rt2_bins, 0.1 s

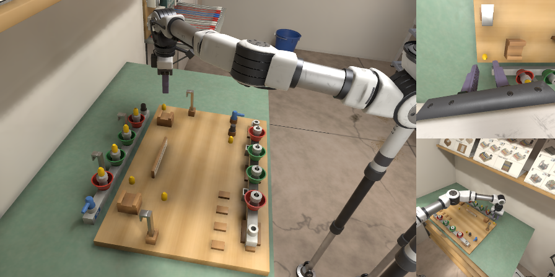R 864 -250 117, -1 0 -100, -23 97 0, 31. Base. Camera 638 628 652, 5 -77 -64, -99 -14 9

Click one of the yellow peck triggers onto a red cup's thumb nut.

0 129 128 117 128 128 128 184 128 128 128
